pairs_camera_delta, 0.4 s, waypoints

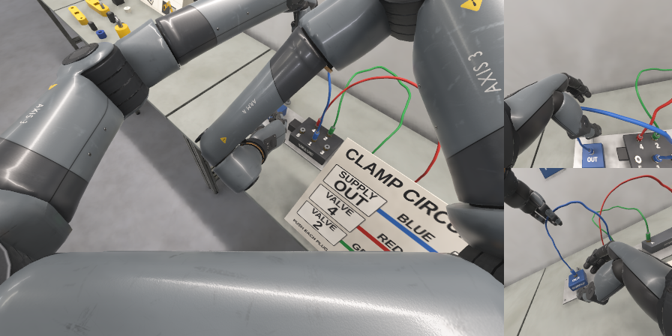R 27 -133 567, -23 -51 83, 96 -24 13, 42, tips 16 18 124, 26 76 125, 6 76 125, -13 40 67. L 151 -340 557, 31 56 77, -47 79 -39, 61, tips 16 -8 124, 27 -86 125, 6 -86 124, -13 -40 67. Base. Head 0 62. Camera 620, 0 -47 -88

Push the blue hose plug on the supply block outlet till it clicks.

R: position x=+0 y=+0 z=+0 grip=+1 thumb thumb_x=+0 thumb_y=+0 thumb_z=+0 index index_x=+0 index_y=+0 index_z=+0 middle middle_x=+0 middle_y=+0 middle_z=+0 ring ring_x=+0 ring_y=+1 ring_z=+0 | L: position x=-2 y=-4 z=-6 rotation rx=+0.0 ry=-0.2 rz=-0.4 grip=+2 thumb thumb_x=+0 thumb_y=+1 thumb_z=+0 index index_x=+1 index_y=-1 index_z=+0 middle middle_x=+0 middle_y=-1 middle_z=+0 ring ring_x=+0 ring_y=+0 ring_z=+0 | base forward=+0 left=+0 turn_left=+0.0
